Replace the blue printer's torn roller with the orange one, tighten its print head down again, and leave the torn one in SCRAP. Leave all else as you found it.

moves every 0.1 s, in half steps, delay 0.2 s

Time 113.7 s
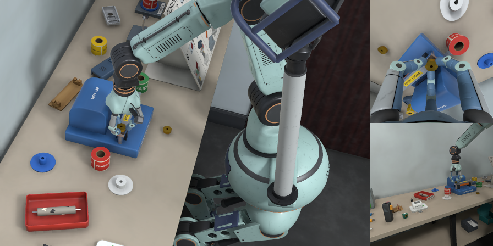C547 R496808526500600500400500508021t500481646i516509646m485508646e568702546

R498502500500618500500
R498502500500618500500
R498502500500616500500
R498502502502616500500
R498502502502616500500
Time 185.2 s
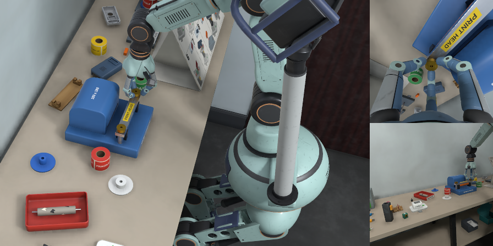C547 R505809565500600500400500508024t500480647i517510646m483510646e576699552

Rt500510496i490494494m511494494
R500500500500504500500
R500500500500526500500m510495495
R500500500500550500500
R500500500500578500500i490496495m509493495
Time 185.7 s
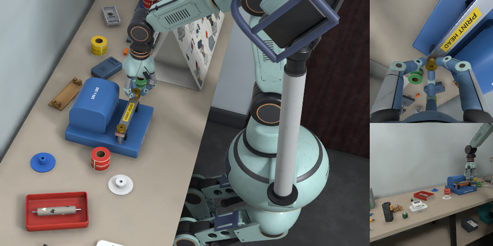C547 R505809565500600500400500509022t500481646i516509645m484509646e576699552

R500500500500600500500t500504498i492500497m504494497
R500500500500610500500t500505498i489502497m504491497
R500500500500612500500t500506497i487504496m503487496
R502500500500614498500t500509496i487502496m502484496
R504500500500614498500i490502496m501482495
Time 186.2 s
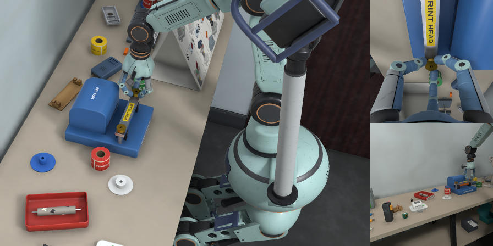C547 R505809565500600500434500575022t500481646i517506645m488515645e576699552

R504498500502612500500i488504496m502482495
R502500500502614500500i487506496
R500500498500612500500
R500500498500604500500
R502498496500568500500
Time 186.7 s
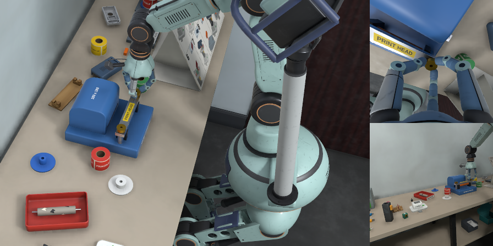C547 R505809565500600500534500594022t500480646i517508645m489514644e576699553

R498498498500524500500i492497497m501485496
R498500498
R498500498500502500500
hold
Rt501509496i490496496
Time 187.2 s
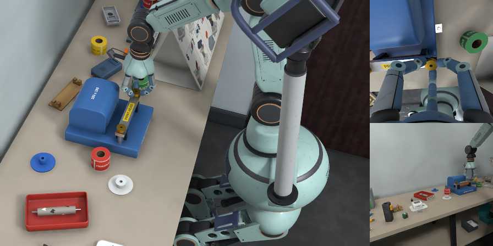C547 R505809565500600500575500566021t500481646i515511645m487511645e576699552

R498500500500508500500t501511495i488494494m503484495
R498500500500542500500t501517492i481490489m511480490
R498500498500580500500t501518491i479490488m512479489
R496500500502598500500t501519490i478491487m510478489
R496500502500596500500t501519490m508477489
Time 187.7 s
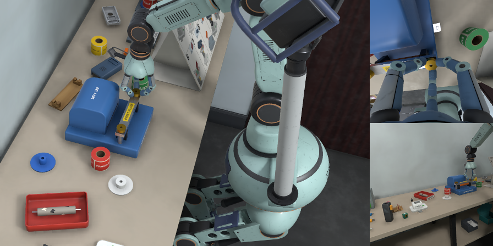C547 R505809565501600500583500555020t500480646i516509645m488511644e576699553

R496500504500562500500
R498500504500524500500t501519490i476496487m506474489
Rt501519490i478498489m508472488
hold
Rt501515493i486496493m509480491
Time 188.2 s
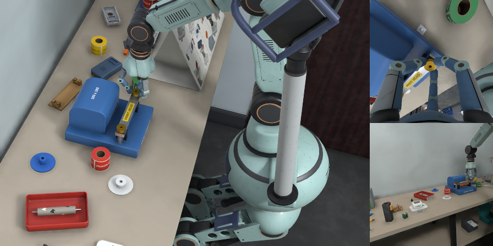C547 R505809565501600500600499496020t500481646i515505644m488514645e576699553

Rt500505498i494500498m504494498
Rt500499500i501501500m499500500
Rt500497500i502502500m496501500
Rt500495500i503503500m494500500
Rt500488500i511509501m486504501
Rt500490500i511511501m485502501
Ri508507501m489500501
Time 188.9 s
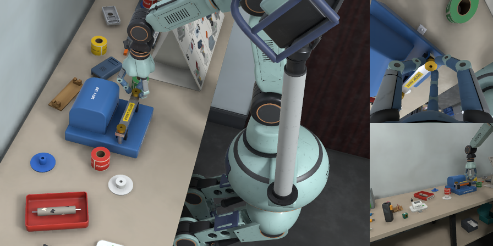C547 R505809565500600500600500496027t500477646i519506645m486516645e576699553

Ri503503501m495499501
Rt500499501
Rm499499501
Ri500501500
R500498500
R500488500
R500476500
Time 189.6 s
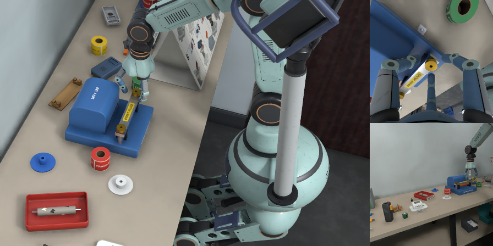C547 R505809565500600500600500496051t500467647i529516647m471516647e576699553

R500460498500496500500
R502444496500492500500
R515434490500486500500
R530436481500482500500
R545442473500480500500
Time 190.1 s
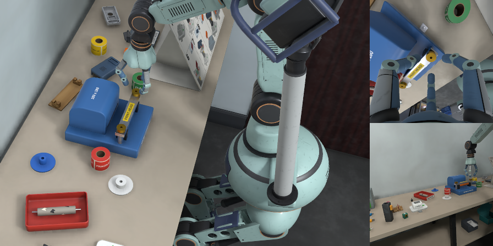C547 R506798564500600500600500500051t500467647i529517646m471516647e581697552

R552450467500480500500
R547458471500482498500
R539470478498486498500
R526480485498492498500
R515488492
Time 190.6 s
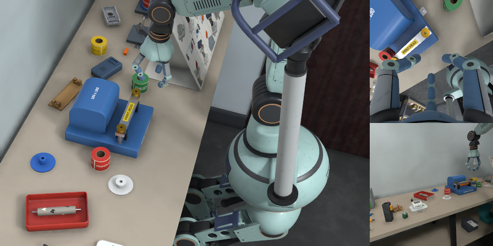C547 R518784557500600500598500518051t500467647i529517646m471516647e598694550

R506494497
R500498498500500500500
R498500500
hold
hold
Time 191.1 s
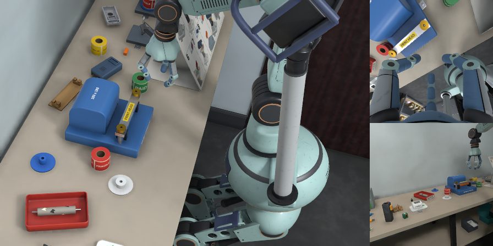C547 R521782555500600500598500520051t500467647i529517646m471516647e603694550

hold
hold
hold
hold
hold
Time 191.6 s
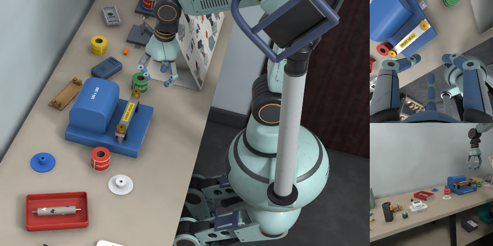C547 R520782555500600500598500520051t500467647i529517646m471516647e603694550

hold
hold
hold
hold
hold
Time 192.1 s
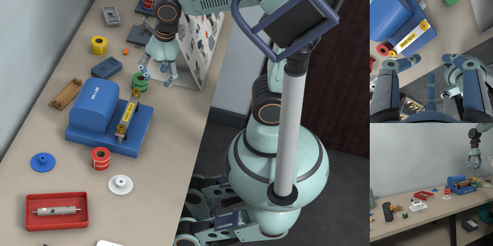C547 R520782555500600500598500520051t500467647i529517646m471516647e603694550

done
